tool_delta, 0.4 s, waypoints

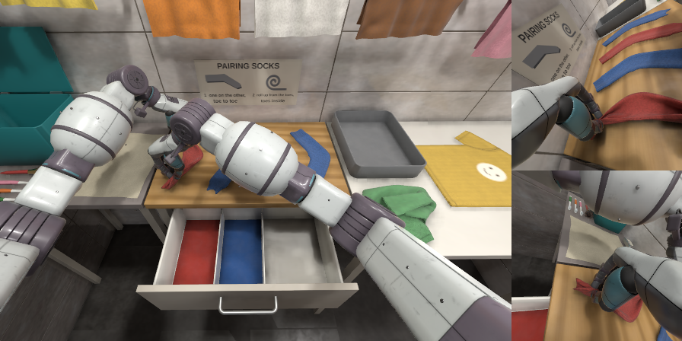R -254 538 471, 0 100 0, -89 0 46, 3, tips 22 48 151, 30 69 153, 6 72 154. L -255 538 667, -2 100 5, -87 0 -49, 3, tips 22 -47 151, 29 -69 154, 6 -72 153. Base. Head 0 48. Camera 1408, 0 74 67, 100 0 0

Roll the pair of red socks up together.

R499500474500500500497t500503500i500497500m500498500 L499501473500496500497t500496499i500503499m500501500 B500500500 E500499
